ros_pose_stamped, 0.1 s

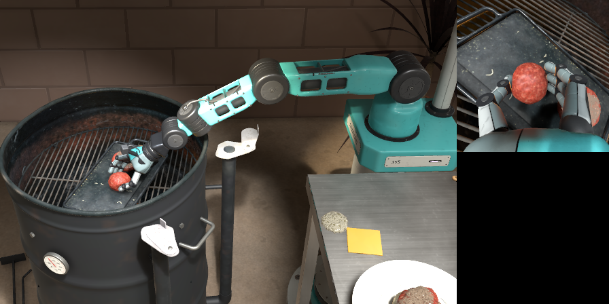R 97 -817 784, 7 -74 -66, -90 -34 28, 49, tips 0 -36 122, 19 24 123, 0 28 123, -19 27 123. Camera 1424 -590 1939, -78 6 -62, 5 100 2
pose: {position: {x: 0.0967, y: -0.8175, z: 0.7839}, orientation: {x: 0.780, y: -0.473, z: 0.244, w: 0.329}}
gripper: {position: 0.0492}
thumb: {thumb_x: 0.0000, thumb_y: -0.0362, thumb_z: 0.1218}
index: {index_x: 0.0193, index_y: 0.0240, index_z: 0.1232}
middle: {middle_x: 0.0000, middle_y: 0.0278, middle_z: 0.1233}
ring: {ring_x: -0.0193, ring_y: 0.0273, ring_z: 0.1231}

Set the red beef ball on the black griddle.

pose: {position: {x: 0.0966, y: -0.8175, z: 0.7843}, orientation: {x: 0.780, y: -0.473, z: 0.244, w: 0.329}}
gripper: {position: 0.0573}
thumb: {thumb_x: 0.0000, thumb_y: -0.0422, thumb_z: 0.1238}
index: {index_x: 0.0193, index_y: 0.0380, index_z: 0.1252}
middle: {middle_x: 0.0000, middle_y: 0.0358, middle_z: 0.1253}
ring: {ring_x: -0.0193, ring_y: 0.0393, ring_z: 0.1251}
